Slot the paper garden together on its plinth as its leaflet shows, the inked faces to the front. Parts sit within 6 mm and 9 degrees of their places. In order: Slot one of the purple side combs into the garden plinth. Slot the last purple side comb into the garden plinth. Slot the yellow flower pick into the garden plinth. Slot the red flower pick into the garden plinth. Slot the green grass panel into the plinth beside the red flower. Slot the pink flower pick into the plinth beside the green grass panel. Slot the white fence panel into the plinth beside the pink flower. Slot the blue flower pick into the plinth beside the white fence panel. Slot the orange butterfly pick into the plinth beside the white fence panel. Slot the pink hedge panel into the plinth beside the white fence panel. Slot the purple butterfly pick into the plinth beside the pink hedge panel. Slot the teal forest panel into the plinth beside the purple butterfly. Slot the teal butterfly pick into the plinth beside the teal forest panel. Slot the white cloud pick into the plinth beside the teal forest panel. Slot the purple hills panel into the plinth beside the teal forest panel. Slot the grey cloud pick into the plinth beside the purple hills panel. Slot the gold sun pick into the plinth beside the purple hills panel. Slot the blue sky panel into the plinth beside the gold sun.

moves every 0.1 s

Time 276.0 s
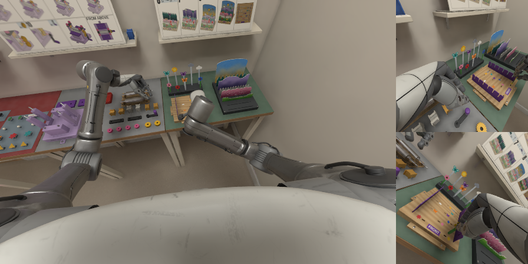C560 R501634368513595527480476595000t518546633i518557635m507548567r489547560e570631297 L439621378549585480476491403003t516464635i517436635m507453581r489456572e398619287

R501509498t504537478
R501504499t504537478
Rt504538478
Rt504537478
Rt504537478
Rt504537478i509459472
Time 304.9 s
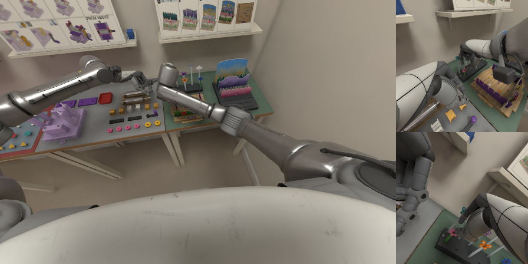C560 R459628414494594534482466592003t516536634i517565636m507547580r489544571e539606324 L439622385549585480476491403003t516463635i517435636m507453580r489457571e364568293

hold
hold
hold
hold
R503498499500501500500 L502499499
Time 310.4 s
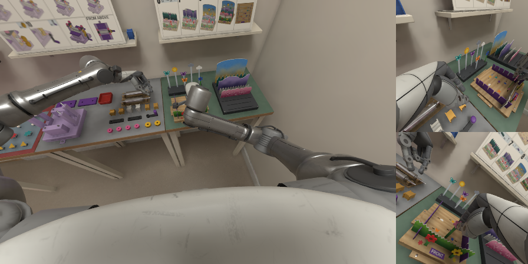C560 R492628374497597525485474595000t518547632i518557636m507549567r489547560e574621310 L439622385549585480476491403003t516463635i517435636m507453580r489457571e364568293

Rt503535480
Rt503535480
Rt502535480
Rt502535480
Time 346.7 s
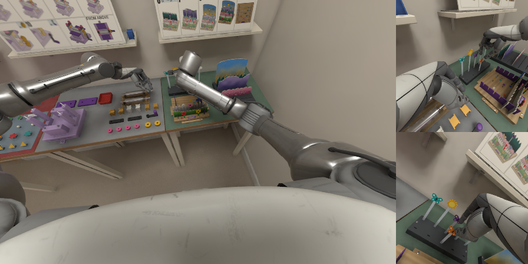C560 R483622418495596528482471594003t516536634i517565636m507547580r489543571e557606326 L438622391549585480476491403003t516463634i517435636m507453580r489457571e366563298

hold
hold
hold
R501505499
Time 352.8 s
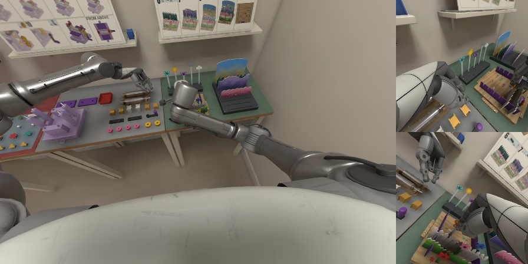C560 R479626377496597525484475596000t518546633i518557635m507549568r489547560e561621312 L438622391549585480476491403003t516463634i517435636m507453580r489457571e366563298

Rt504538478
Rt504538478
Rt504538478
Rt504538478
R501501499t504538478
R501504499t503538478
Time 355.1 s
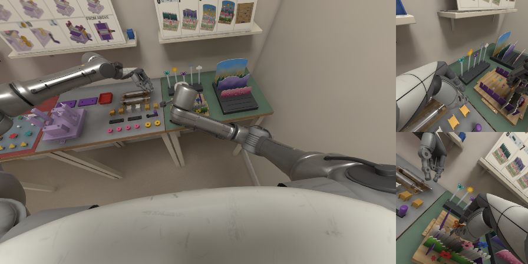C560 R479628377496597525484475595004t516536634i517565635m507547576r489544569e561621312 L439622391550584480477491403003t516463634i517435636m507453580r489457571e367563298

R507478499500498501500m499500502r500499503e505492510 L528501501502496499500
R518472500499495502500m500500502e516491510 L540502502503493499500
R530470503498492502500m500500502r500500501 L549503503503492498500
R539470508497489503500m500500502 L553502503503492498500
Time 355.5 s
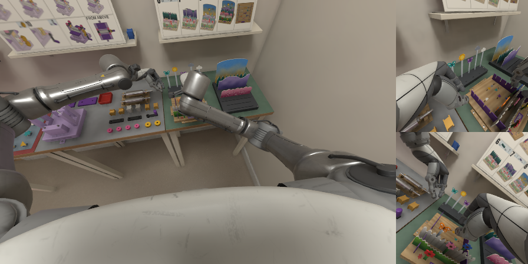C560 R488616378491597522476476594004t516537635i517565635m507548578r489544571e568618315 L456623393553584488486495401003t516463634i517435636m507453580r489457571e371568302

R544474515497487503500 L554502503504491498500
R544478522497486503500m500499501 L553503503504491498500
R542482527497486503500 L552503503504491498500
R541485532497487504500m500500501 L552503503504491498500
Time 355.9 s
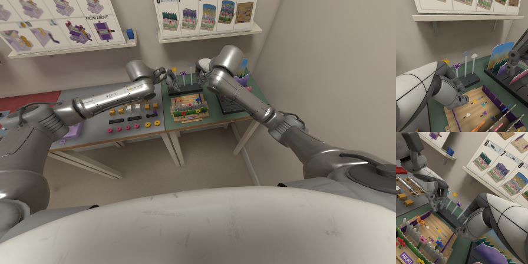C560 R505608387483597515458479588003t516537635i517565635m507547580r489543571e587610317 L478624395556583499499500400003t516463634i517435636m507453580r489457571e383583307

R540488536497487504500 L553504503504491498500
R539489537497487504500 L553503503504491498500e546531512
R539490537497488504500 L552503503503491498500e548527511
R538489538497488504500 L553503503504491498500e551525510
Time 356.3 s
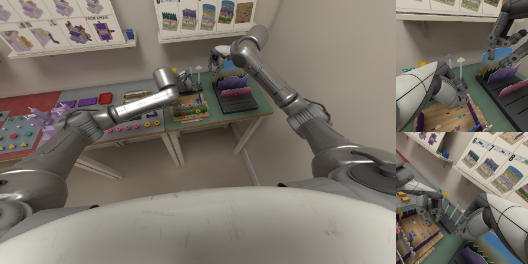C560 R522603403476597506443481580003t516537635i517565635m507547580r489543571e600599319 L501626397558581510512504401003t516463634i517435636m507453580r489457571e401596312

R537490537497488504500 L553503502504491498500
R535490535498488503500 L552503502504491498500
R530491529498490503500 L550506503503492498500e554515504
R521493521499493502500 L545511504503494499500e550510503
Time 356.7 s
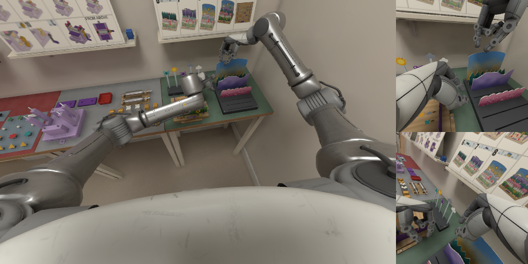C560 R535600416471596498431481570003t516537635i517565635m507547580r489543571e603586325 L523628399558579521524508403003t516463634i517435636m507453580r489457571e424604314

R512495512500496501500 L535514503502496500500e541508500
R504497504 L523514502e529505499
L512511501e517503499
L504505499e508501499
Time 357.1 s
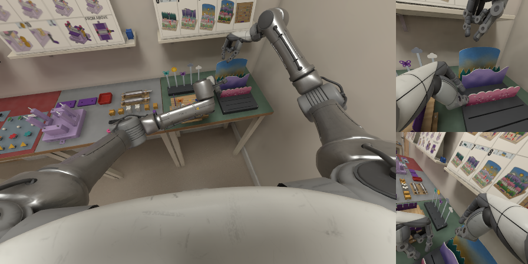C560 R537599419470595497429480568003t516537635i517565635m507547580r489543571e602584327 L532634400557579523526509404003t516463634i517435636m507453580r489457571e436607314

Le503500500
L499499499
hold
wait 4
R498499499 L497499499
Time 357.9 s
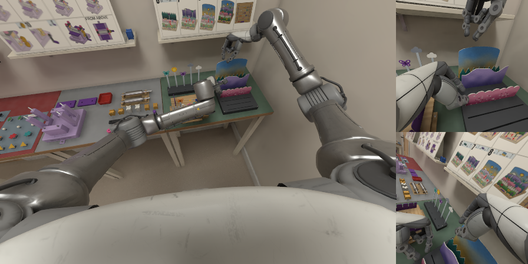C560 R537599419470596497430480568003t516537635i517565635m507547580r489543571e602584327 L532634400557579523526509404003t516463634i517435636m507453580r489457571e437607314

R497499499
L498499499
hold
hold
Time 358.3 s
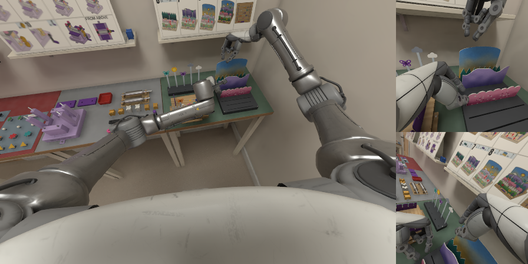C560 R537599419471596497430480568003t516537635i517565635m507547580r489543571e602584327 L532634400557579523526509404003t516463634i517435636m507453580r489457571e436607314

L503504499
L507509500
L509511500
L508509500
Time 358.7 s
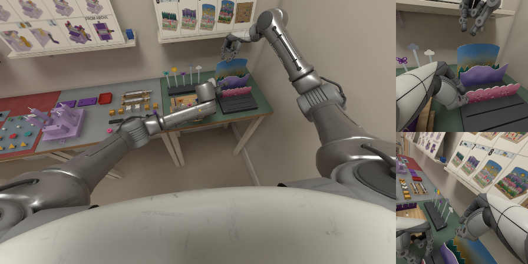C560 R537599419471596497430480568003t516537635i517565635m507547580r489543571e602584327 L535637400557579523526509404003t516463634i517435636m507453580r489457571e440608313

L504505500
hold
hold
hold
Lt500498500i500502500
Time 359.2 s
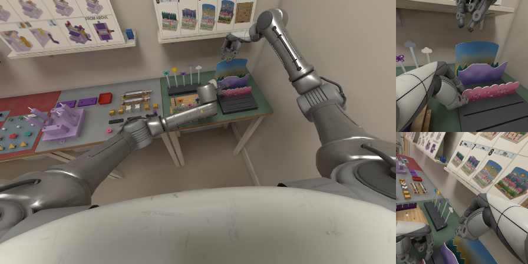C560 R537599419471596497430480568003t516537635i517565635m507547580r489543571e602584327 L536639401557579523526509404003t516463634i517435636m507453580r489457571e441608313

Lt501495500i501506500
hold
Lt501495500i501506500
Lt501496500i501506500
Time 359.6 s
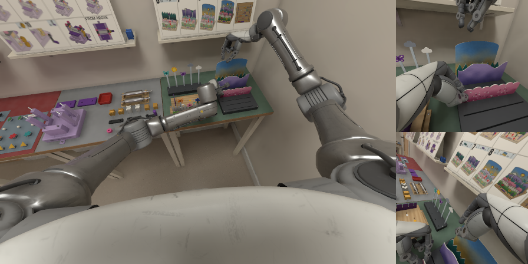C560 R537599419470596497430480568003t516537635i517565635m507547580r489543571e602584327 L536639401557579523526509404000t517458635i518441636m507453580r489457571e441608313

Lt501496500i500504499
Lt500492497i501510496m500500499
Lt503474488i504524488m500500497r500500497
Lt505460476i508537476m500500496
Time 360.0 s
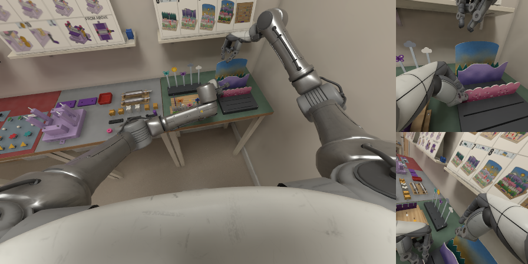C560 R537599419470596497430480568003t516537635i517565635m507547580r489543571e602584327 L536639401557579523526509404000t517456634i518445636m507453578r489457570e441608313

Lt506457473i509539472r500500497
L499498498t506458475i509541472m500500497r500500497
Lt505459476m500500497r500500497
Lt505460476m500500497r500500497
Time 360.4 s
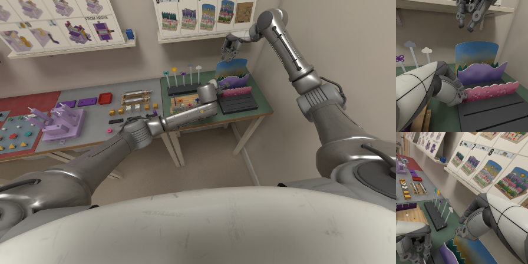C560 R537599419470596497430480568003t516537635i517565635m507547580r489543571e602584327 L536639401557579523526510404000t518454633i518443635m507453574r489457566e441609313

Lt505460476m500500497r500499497
Lt505460476m500500497r500499497
L499494499t505460476i509543471m500500497r500499497
L499489499t505460476m500500497
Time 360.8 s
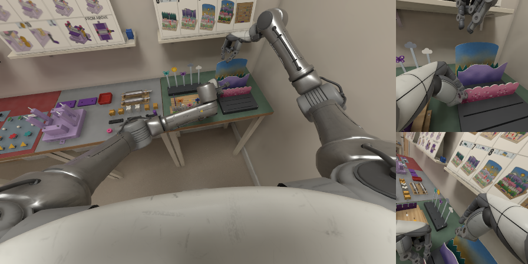C560 R537599419470596497430480568003t516537635i517565635m507547580r489543571e602584327 L536637401557579523526510404000t518454633i518443635m507453570r489455562e441608313

L499484499500500499500t505460476m500499497r500499498
L499480498t505460476i509543471e497491507
L498470498t505460476r500498499e495486511
L493461497t505460476e492484512
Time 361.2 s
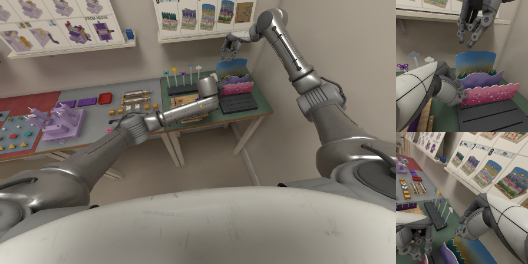C560 R537599419470595497430480568003t516537635i517565635m507547580r489543571e602584327 L535627400558578524526509404000t518454633i518443635m507452568r489454560e439605315

L480461493t505460476e479488508
L465467488t505460476e467493502
L454477484500500500500t505461476e458499495
L448486482t505461476e453502489
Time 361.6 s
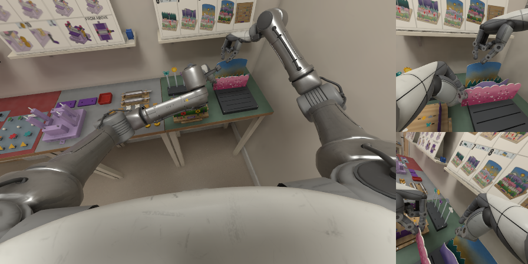C560 R537599419470595497430480568003t516537635i517565635m507547580r489543571e602584327 L520615395558578524527510404000t518454633i518444635m507452568r489453560e426602316

L446495482500499500500t505461476e452504484
L446500482t505461476e452504480
L446504481t505461477e452504476
L446507481t505461477e453503472
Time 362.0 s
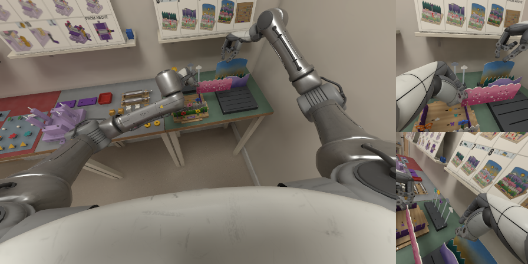C560 R537599419470595497430480568003t516537635i517565635m507547580r489543571e602584327 L497615388558578525528510404000t518454633i518443635m507452568r489453560e405604308

L446508482500500500500t505461477e454500470
L446508482t505461477e455498468
L448507482t505461477e458496467
L452507483t505461477e462494468
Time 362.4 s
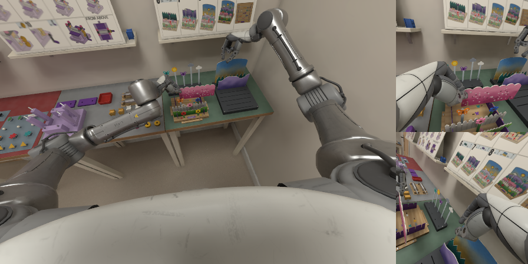C560 R537599419470596497430480568003t516537635i517565635m507547580r489543571e602584327 L475619381558578525528510405000t518454633i518443635m507452568r489453560e385604294

L463505487t505461477e472494475
L475503491t505461477e482495483
L488501495500499500500t505461477e491497492
L496500498t505461477
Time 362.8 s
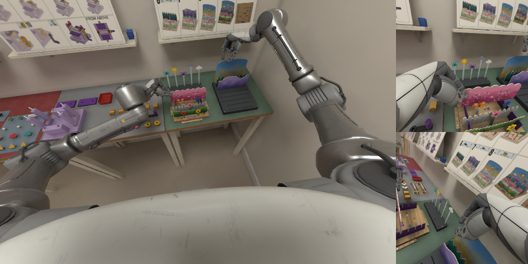C560 R537599419471596497430480568003t516537635i517565635m507547580r489543571e602584327 L466620378557578526529511405000t518454633i518443635m507452568r489453560e376602286

L500500499t505461477
Lt505461477
Lt505461477
Lt505461477
Lt504461477
Lt504461477
L501499499t504461477
Lt504461477
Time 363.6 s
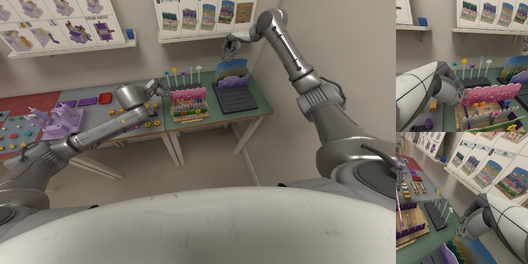C560 R537599419471596497430480568003t516537635i517565635m507547580r489543571e602584327 L466620378557578526529510405000t518454633i518443635m507452568r489453560e376602286

Lt504461477
Lt504461477
Lt504461477
Lt504461477
L501503497t504461477
L502509495502499502500t504461477
L502509494502498502500t504461477
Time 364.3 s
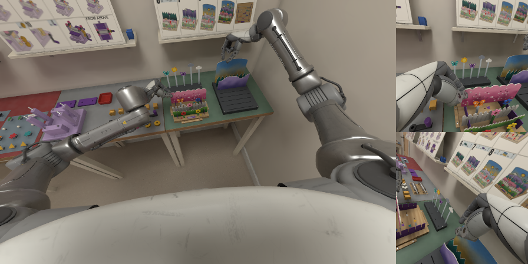C560 R537599419471596497430480568003t516537635i517565635m507547580r489543571e602584327 L466622378556578527529512405000t518454633i518443635m507452568r489453560e377604285

L501504496t504461477
Lt504461477
Lt504461477
Lt504461477
Lt504461477
Lt504461477
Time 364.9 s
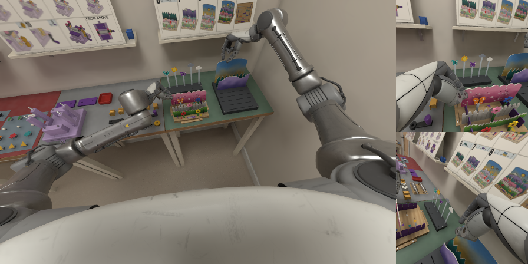C560 R537599419471596497430480568003t516537635i517565635m507547580r489543571e602584327 L466623377555578528530512405000t518454633i518443635m507452568r489453560e378606284

L500501499t504461477
L500504499t504461477
L500507499t504461477i509544470
L499509499t504461477
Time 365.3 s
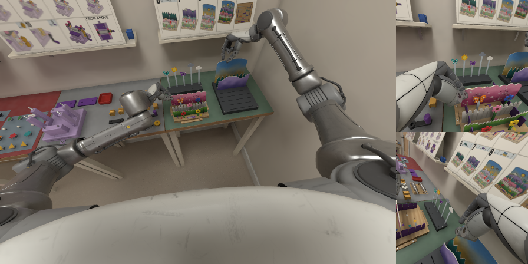C560 R537599419471596497430480568003t516537635i517565635m507547580r489543571e602584327 L466626377555578528530513405000t518454633i518443635m507452568r489453560e378607283

L499510498t504461477
L500511498t504461477
L500511499501500499500t504461477
L499511499t504461477
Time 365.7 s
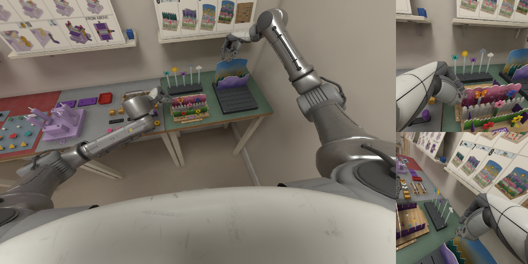C560 R537599419471596497430480568003t516537635i517565635m507547580r489543571e602584327 L466631377556578528530513406000t518454633i518443636m507452568r489453560e379609281

L499508499t504461477
Lt504462477
Lt504462477
Lt504462478
Lt504461478
Lt504461478
Lt504462478
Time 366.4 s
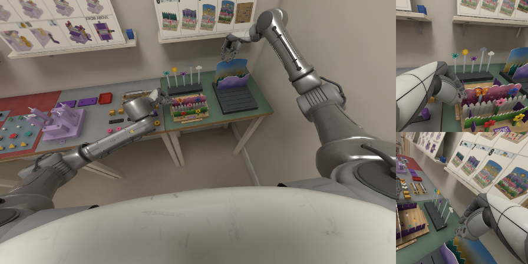C560 R537599419471596497430480568003t516537635i517565635m507547580r489543571e602584327 L466632377556578528530513406000t518454633i518443636m507452568r489453560e380611280

L500501499t504461477
L500504499t504461477
L500507499t504461477e500500500
L500507499t504461477
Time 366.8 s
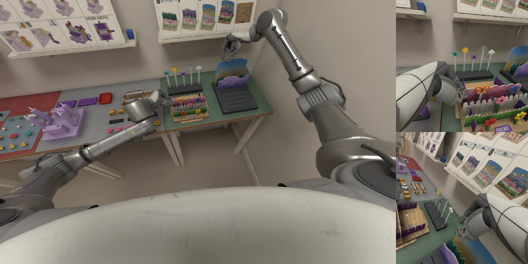C560 R537599419471596497430480568003t516537635i517565635m507547580r489543571e602584327 L466635377556578528530513406000t518454633i518443636m507452568r489453560e380611279

L500505499t504462477
Lt504462478
Lt504462478
Lt504462478
Lt504462478
Lt501479491i504525488
Lt500500499i500501500
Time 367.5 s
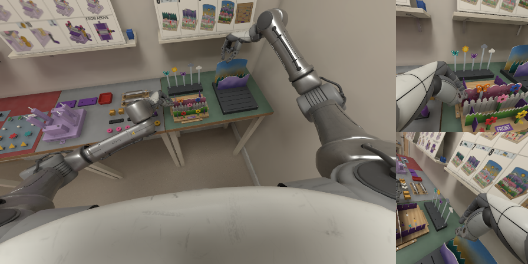C560 R537599419471596497430480568003t516537635i517565635m507547580r489543571e602584327 L466636377556578529530513406000t518455633i518443636m507452568r489453560e380612279

Lt500501500i500499500
hold
Li500500499
Lt500500499i500499500
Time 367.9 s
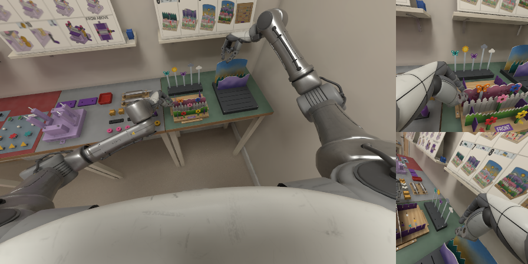C560 R537599419471596497430480568003t516537635i517565635m507547580r489543571e602584327 L466636377556578528530513406000t517457634i518441636m507452568r489453560e380612279

Lt499504499i499495499m500500501
Lt499507500i499493499m500500502r500502505
Li499494500m500501507
Lt499505501i499498500m500501505r500501506
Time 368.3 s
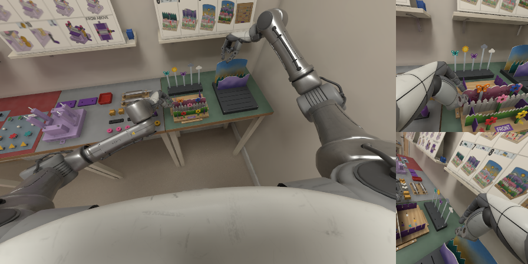C560 R537599419471596497430480568003t516537635i517565635m507547580r489543571e602584327 L466636377556578528530513406002t517461633i517435635m507452571r489455564e380612279

R495499497500501499500 L497495498t499504502m500503505r500501506
R486500494501504498500 L492487497t499504502i500501500m500502504r500501505
R473501490503507496500 L483481496499503500500m500501504r500501504
R460501487505510494500 L473479495497509502500t500499500
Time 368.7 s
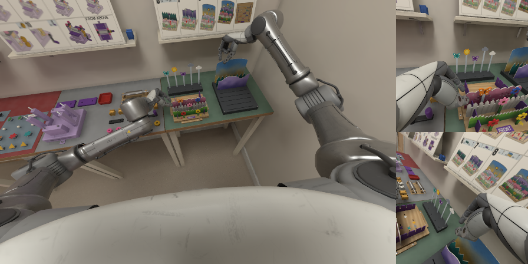C560 R531600417474596500433481572003t516537635i517565635m507547580r489543571e601586327 L462631376556578527529512405005t516465635i517435635m507455577r489456570e376608278

R452501488506512492500 L467482500494514503500m499499502
R448501490507512492500 L463488509493516503500
R447501494507513492500 L464492519492518503500m500499502
R447501498507513492500 L467493528492519504500
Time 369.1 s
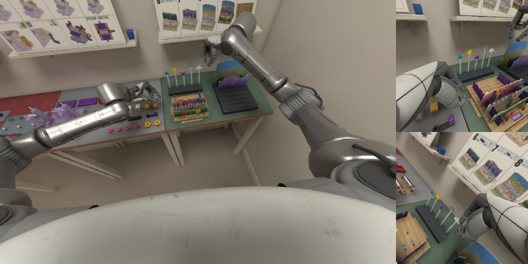C560 R511601415486598513445482582003t516537635i517565635m507547580r489543571e589591330 L449627379556582506505504400004t516464635i517435635m507454579r489456571e363583284

R450504503507513492500 L470491533493517504500m500499501
R453509507507513492500 L474489536493516504500e513446541
R459515511507513492500 L481487532494514503500e520471537
R465521514506513492500 L491489523496511502500
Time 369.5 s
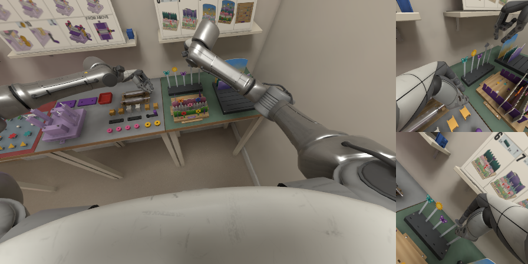C560 R491604418501597523459479589003t516537635i517565635m507547580r489543571e568592335 L437624393552584485482494402004t516464635i517435635m507453580r489456571e366561298

R471526515506512492500 L497493512498507502500
R476529515507511492500 L500496504499503502500
R482526513506509494500
R489520510504507496500
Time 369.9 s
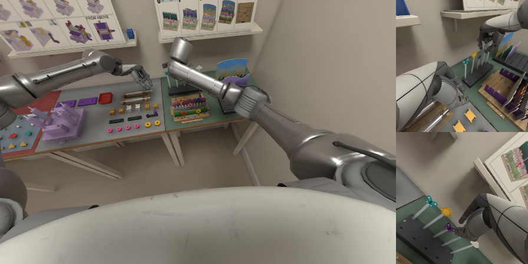C560 R481616425516594529472476593003t516537635i517565635m507547580r489543571e550592334 L436622396549585480475491404004t516464635i517435635m507453580r489456571e370560302

R495513507503504497500
hold
hold
R502499499
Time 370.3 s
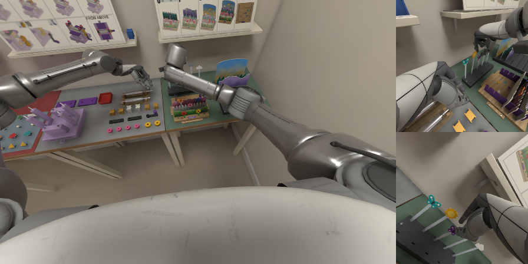C560 R479619427520593531475475593003t516537635i517565635m507547580r489543571e545592334 L436622396549585480475491403004t516464635i517435635m507453580r489456571e370560302

hold
hold
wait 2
R503499499
hold
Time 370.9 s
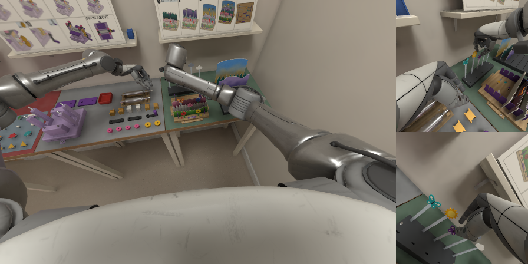C560 R479620428520593531475474593003t516537635i517565635m507547580r489543571e545592334 L436622396549585480475491403004t516464635i517435635m507453580r489456571e370560302

hold
hold
R502505498
R503511497
